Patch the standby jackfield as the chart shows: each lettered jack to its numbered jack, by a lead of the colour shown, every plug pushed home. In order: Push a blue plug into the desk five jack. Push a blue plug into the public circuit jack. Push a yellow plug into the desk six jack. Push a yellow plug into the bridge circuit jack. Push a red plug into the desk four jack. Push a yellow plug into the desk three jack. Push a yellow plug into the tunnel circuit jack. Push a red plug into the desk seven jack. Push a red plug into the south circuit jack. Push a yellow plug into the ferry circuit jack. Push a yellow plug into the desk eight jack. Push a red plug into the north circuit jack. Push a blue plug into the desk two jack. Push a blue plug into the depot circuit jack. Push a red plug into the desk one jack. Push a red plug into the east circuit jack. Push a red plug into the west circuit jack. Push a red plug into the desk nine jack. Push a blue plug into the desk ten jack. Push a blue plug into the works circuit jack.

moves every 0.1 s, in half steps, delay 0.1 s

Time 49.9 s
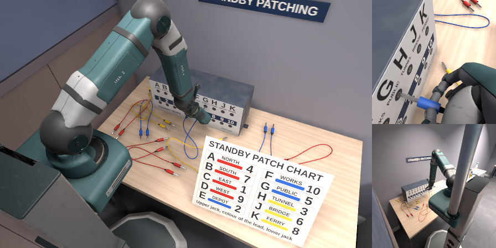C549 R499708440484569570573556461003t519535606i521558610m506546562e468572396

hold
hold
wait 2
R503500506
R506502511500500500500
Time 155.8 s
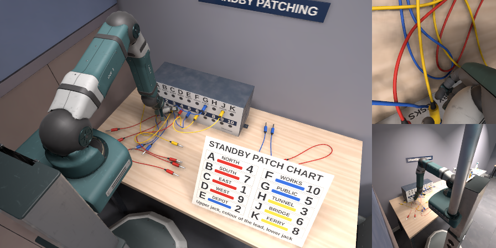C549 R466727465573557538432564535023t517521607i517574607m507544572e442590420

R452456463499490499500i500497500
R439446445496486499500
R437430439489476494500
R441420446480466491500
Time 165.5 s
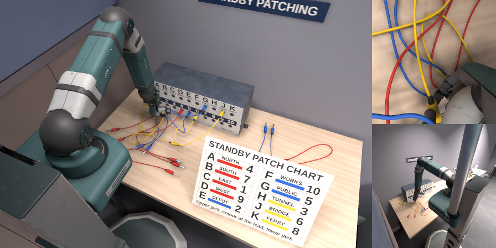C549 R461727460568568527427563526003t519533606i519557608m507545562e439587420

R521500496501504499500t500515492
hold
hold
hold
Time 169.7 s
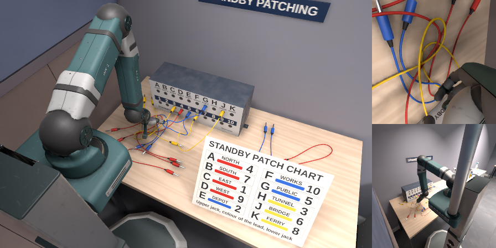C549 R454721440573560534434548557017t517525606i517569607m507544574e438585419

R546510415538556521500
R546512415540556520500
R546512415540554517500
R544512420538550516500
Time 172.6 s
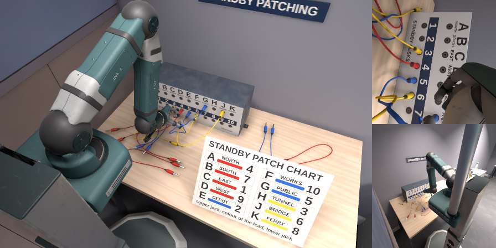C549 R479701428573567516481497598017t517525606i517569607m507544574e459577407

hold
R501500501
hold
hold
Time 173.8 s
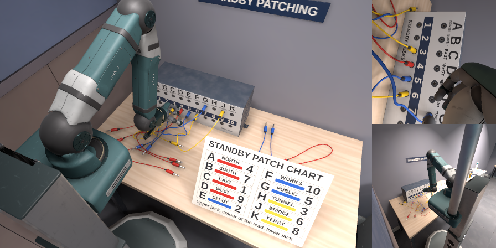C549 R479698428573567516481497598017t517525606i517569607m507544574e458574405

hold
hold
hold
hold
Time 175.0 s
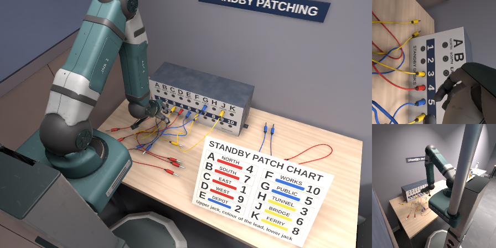C549 R463699430549587504485504599015t517526606i517568607m506544574e448564404

R418536505483510531500
R436566493497504517500
R453586481508502506500
R469592477517500500500
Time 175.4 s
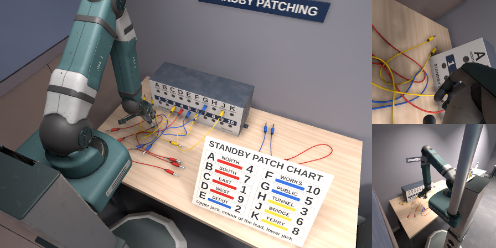C549 R447709429531595494489510599015t517526606i517568607m506544574e440565408

R493588473518504496500
R518580473516510496500
R545560478511516497500
R564540485506520497500
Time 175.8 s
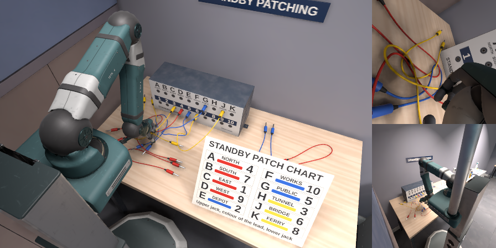C549 R448727424533594503494499600015t517526606i517568607m506544574e444590419

R569522496504520499500
R569512507501518499500
R568504514500516500500
R565500517500514500500
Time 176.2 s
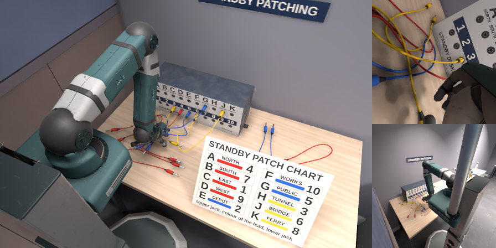C549 R462732424534594500509497600015t517526606i517568607m506544574e455597416

R558498516500512500500
R549498513500510500500
R530498507
hold
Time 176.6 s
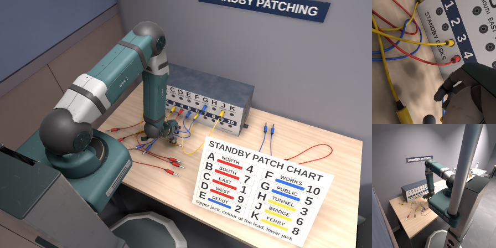C549 R473732428534594497517497598015t517526606i517568607m506544574e461595412

R503500500
hold
hold
hold
R484512490500498500500
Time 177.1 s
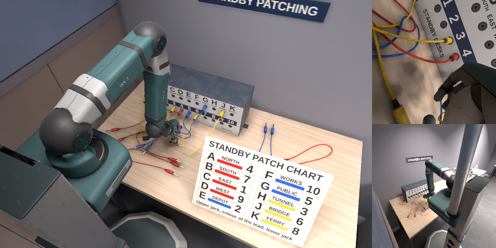C549 R474732428534594497517497598015t517526606i517568607m506544574e462595411

R470524482500496500500
R470534482500496500500
R479538487500496500500
R489536494
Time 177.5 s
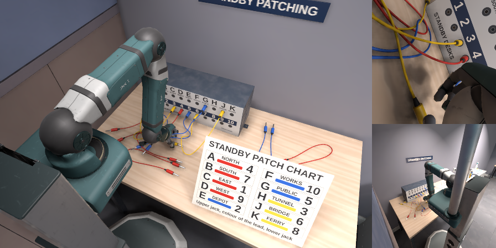C549 R469737424534594498515497599015t517526606i517568607m506544574e461600413

R496530499
R497518500
hold
hold
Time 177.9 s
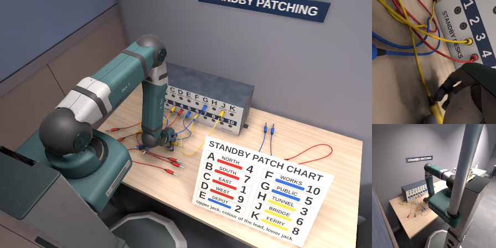C549 R468742424534594498514497599015t516526606i517568607m506544574e461606414

Rt502499501
Rt502504501i500496501
hold
hold
Rt502503500i501495500
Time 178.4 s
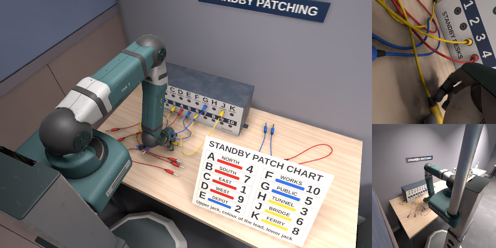C549 R468742424534594498514497599012t516528606i517565607m506544574e461606414

Rt502503500
Ri501496500
Rt501497501i500496501
Ri500496501
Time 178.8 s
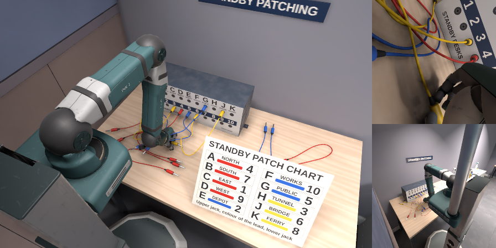C549 R468742424534594499514496599007t516531606i518562607m506544574e461606414

Ri500496501
Ri500496501
Ri500496501
Rt501501500i500499500
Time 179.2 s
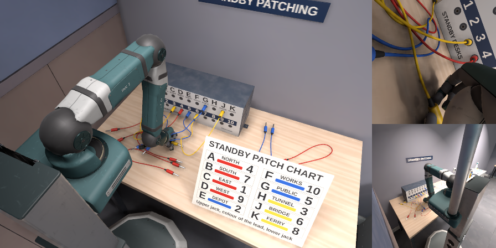C549 R468742425534594499514496599007t517529606i518558607m506544574e461606414

Rt501504499i500498499m500500497
Rt501505499i500497499
Rm500500497
R501506499t501503499i500496499m500500497
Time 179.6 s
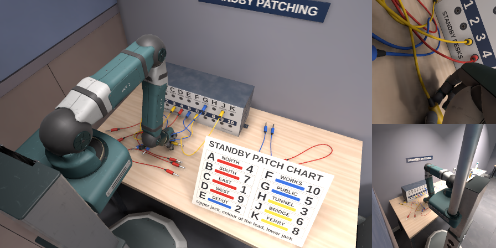C549 R468742424534594499514496599004t517532605i519558606m507544572e461606414

Rt502503499i501495499m500500497
R501506499
Rt501503499m500500497
hold
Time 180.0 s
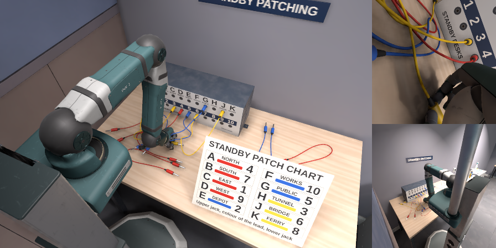C549 R468742424534594499514496599003t517533606i519558607m507544569e461606414

R501506499499494493500i501494499m500500497
R501506499499486487500
R501506499499482482500m500500497
R501506499499480479500
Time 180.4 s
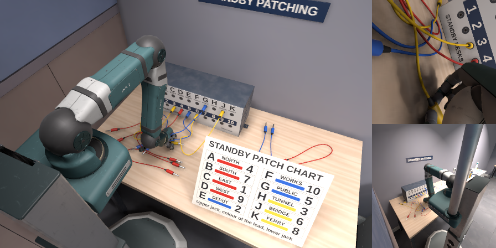C549 R468741424540592501508496600003t517533606i519558607m507544566e460607414

R501506499499480476500
R500506500499480476500t501503498m500501498
R499506499502480476500
R500506497503482475500
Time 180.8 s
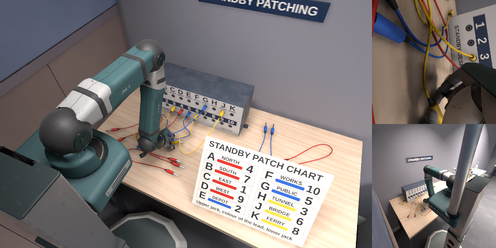C549 R468741425554584508492496600003t517533606i519558607m507545563e459611415

R501508499503482475500
R501508499503484475500
R501508499504486476500
R501510499503488480500
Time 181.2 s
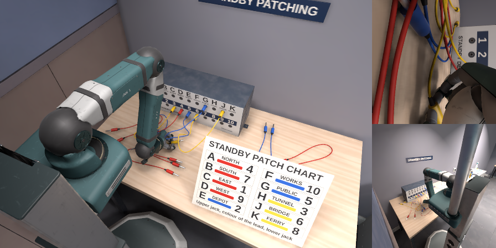C549 R469741425567572517479496598003t518534606i519558608m507545562e458617416

R503510500501494487500
R503508500
hold
hold
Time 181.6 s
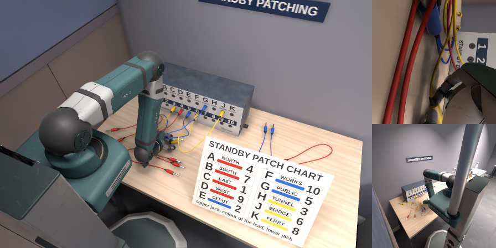C549 R469740425571567521475496597003t517534605i519559607m507545562e458621415

hold
hold
hold
hold
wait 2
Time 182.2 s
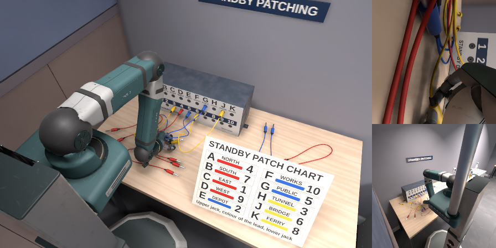C549 R469740425571567521475496597003t517534605i519559607m507545562e458621416

R503506500t501508496i501488495m500500502
R503488500t502515492i503482490
R503464500499500499500t503519489i505478486
R501436501494498500500i504480488m500500499
R501418501487496501500t502515491i503484490m500500498
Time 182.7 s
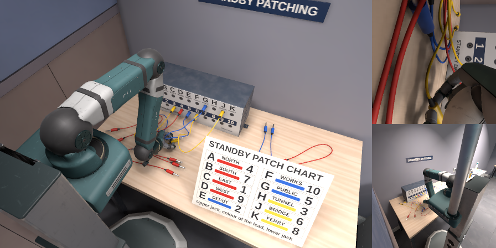C549 R469737425571567521475497597003t517534606i519557607m507545564e458618416

R501400501472492503500t501511494i502487493m500500497
R503386503458486506500t501513493i502486492m500500499
R503378500449482505500t502515492i502484491
R510380496448478504500t503517490i501482488
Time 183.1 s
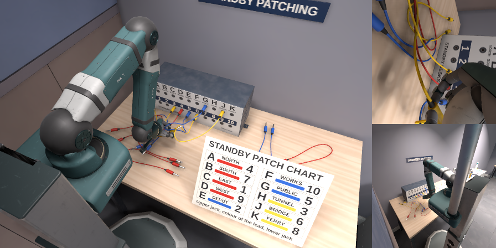C549 R469717425569572512469514594002t516534606i522557608m507545562e455587413

R535398490451472496500t504519488i502480486
R564422485452462486500t504522486i504478484
R591458478459456476500i505478485
R609486474468452467500
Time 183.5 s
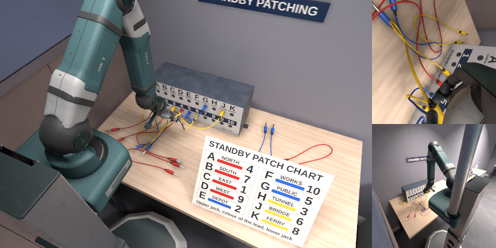C549 R476695423571571501452547574002t516534606i519557608m507545562e449555395

R615500471470450467500
R613508472472452469500
R592540490479464476500
R565574512487478487500
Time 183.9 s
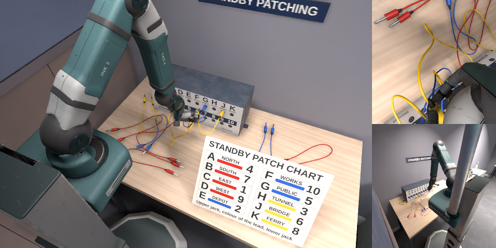C549 R498693418583554514445573541002t516534606i518557608m507545562e459556389

R545572534494488494500
R537550548497492497500
R528528548
R521516544501498499500
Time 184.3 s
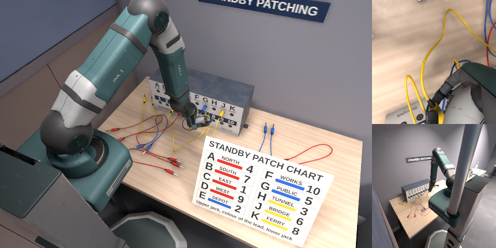C549 R509706425584550521445578530002t516534606i518557608m507545562e468570394

R511508528501498499500t505520487i505479485
Rt504516491i504482489
Rt503512494i503485492m500500499
Rt503510495i503487494
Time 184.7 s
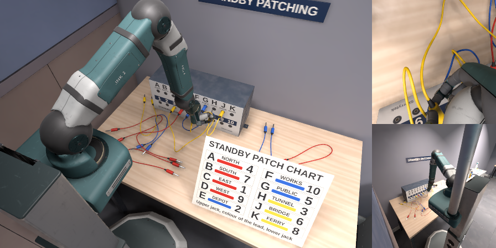C549 R512708431584550523445578529002t516534606i518557608m507545562e468573397

Rm500501500
R501500504499504504500i503487493m500500501
R503500506499506507500
R503500508499506507500
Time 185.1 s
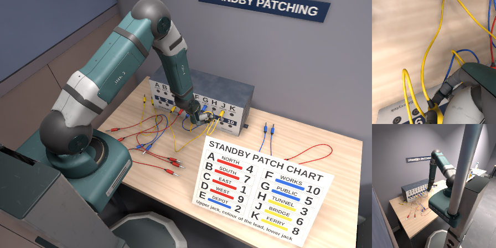C549 R512709431583551522445578530003t516533607i518557609m507546562e468573397

R503502508497508508500
R501502507497508508500
R501500507499506507500
R501500504499504504500
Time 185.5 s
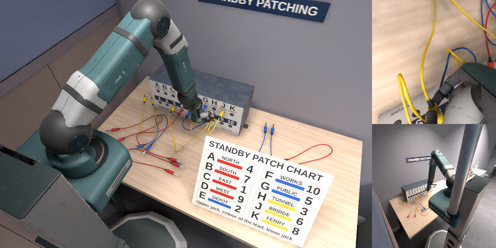C549 R513709432581556516442575531003t516533607i518557609m507545562e468573397

R500500503
R503500506
R506500511
R507500513
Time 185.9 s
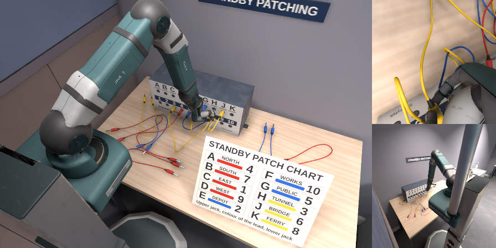C549 R513709433580558515441574532003t517533607i518557609m507545562e468573397

R507500513t502513494i503486492
R507498513t501515492i503484490
Rt502517491i504482489
Rt502519489i504481487
